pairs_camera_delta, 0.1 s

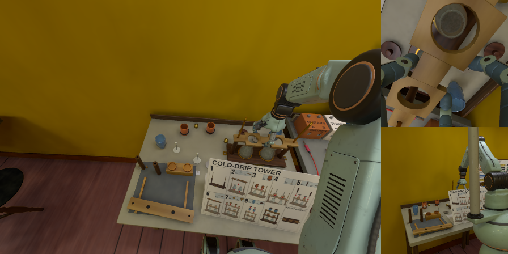R 354 44 744, 1 62 78, 10 -78 62, 69, tips 0 -45 147, 34 22 147, -34 22 147. Base. Head 6 52. Camera 1516, 0 -62 -79

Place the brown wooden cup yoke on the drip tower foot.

position x=+0 y=-7 z=-9 grip=+6 thumb thumb_x=+0 thumb_y=-5 thumb_z=+0 index index_x=+3 index_y=+1 index_z=+0 middle middle_x=-3 middle_y=+2 middle_z=+0 | base forward=+0 left=+0 turn_left=+0.0
